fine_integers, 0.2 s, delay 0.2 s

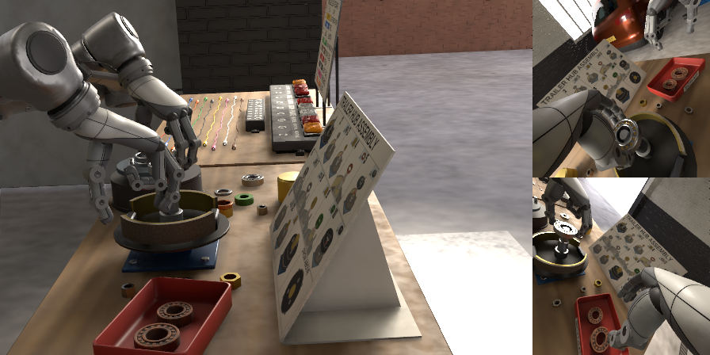R 595 -277 193, 0 0 -100, 86 51 0, 61, tips 12 12 134, 25 90 135, 7 90 135, -11 43 72. L 593 5 173, 0 0 -100, -87 50 1, 54, tips 13 -16 134, 26 -86 135, 7 -85 135, -11 -47 60. Base. Camera 789 -1104 487, -2 95 -30, 100 1 -4
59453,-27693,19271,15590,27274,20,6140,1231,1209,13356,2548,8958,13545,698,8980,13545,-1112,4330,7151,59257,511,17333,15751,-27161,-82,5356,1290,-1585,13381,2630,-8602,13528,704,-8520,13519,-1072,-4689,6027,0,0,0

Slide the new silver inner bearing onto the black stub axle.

59449,-27722,19259,15591,27269,5,6127,1219,1233,13355,2543,8942,13544,693,8965,13567,-1110,4330,7162,59253,550,13257,15744,-27164,-64,3907,1490,-4285,12881,2468,-7182,13338,668,-7191,13213,-1071,-4696,6029,3,-3,1
